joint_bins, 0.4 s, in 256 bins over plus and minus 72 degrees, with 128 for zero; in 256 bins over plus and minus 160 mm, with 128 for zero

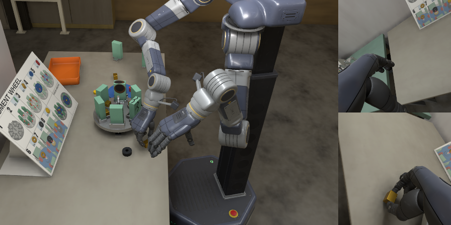R joints 0 52 -101 82 23 -56 68, 371 148 28, -9 2 -100, 82 58 -6, 9, tips 15 31 124, 15 65 125, 7 45 62, -10 42 56, -22 42 51. L joints 75 32 -21 120 46 -115 -22, 341 420 274, 0 0 -100, -100 0 0, 96, tips 15 12 123, 21 -106 124, 4 -106 125, -13 -107 122, -28 -104 102. Torso joints 662. Base. Camera 527 1099 987, -19 -74 -64, -98 22 4

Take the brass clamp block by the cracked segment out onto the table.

128 128 128 127 128 128 128 0 128 122 130 127 134 130 128 128 128 128 128 128 128 128 128 128 128 128 128 128 128 128 255 128 128 128 128 128 128 128 128 128 128 128 128 128 128 128 128 128 128 128
